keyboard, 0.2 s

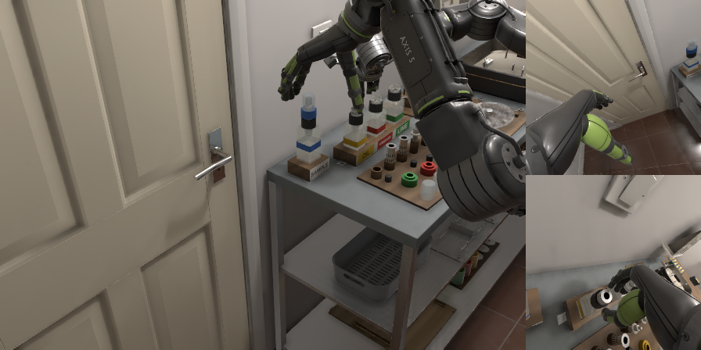R 236 661 1364, 1 100 5, 5 -5 100, 39, tips 15 20 124, 24 74 126, 6 75 125, -10 41 63, -22 39 58. L 87 389 837, 1 100 0, 86 0 -52, 96, tips 15 12 123, 21 -106 124, 4 -106 125, -13 -107 122, -28 -104 102. Base. Camera 831, -2 54 84, 100 4 0

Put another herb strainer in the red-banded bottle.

R> d21 r4 s22 k1 little 0 0 1
